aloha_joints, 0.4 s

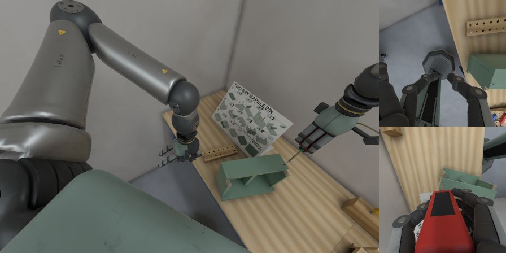R joints 129 32 -129 100 -70 30 9, 541 -230 373, -3 -1 -100, -79 61 2, 36, tips 0 -26 144, 23 26 147, 0 28 145, -23 22 146. L joints 113 36 -116 139 -68 3 -50, 351 155 259, 0 0 -100, 50 -86 -1, 16, tips 0 18 145, 23 -103 129, 0 -16 147, -23 -102 129. Torso joints 854. Base. Camera 125 33 775, 57 28 -77, 43 -90 0
[1.976, 0.630, -2.031, 2.430, -1.193, 0.059, -0.879, 0.13, 0.000, 0.018, 0.145, 0.023, -0.103, 0.129, 0.000, -0.016, 0.147, -0.023, -0.102, 0.129, 2.258, 0.567, -2.252, 1.748, -1.229, 0.528, 0.149, 0.28, 0.000, -0.026, 0.144, 0.023, 0.026, 0.147, 0.000, 0.028, 0.145, -0.023, 0.022, 0.146, 0.854, 0.000, 0.000, 0.000]

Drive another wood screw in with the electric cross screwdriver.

[1.976, 0.630, -2.031, 2.430, -1.193, 0.059, -0.879, 0.13, 0.000, 0.018, 0.145, 0.023, -0.102, 0.130, 0.000, -0.015, 0.147, -0.023, -0.102, 0.130, 2.256, 0.569, -2.251, 1.751, -1.227, 0.524, 0.152, 0.17, 0.000, 0.010, 0.126, 0.023, -0.001, 0.137, 0.000, 0.017, 0.143, -0.023, -0.001, 0.137, 0.854, 0.000, 0.000, 0.000]
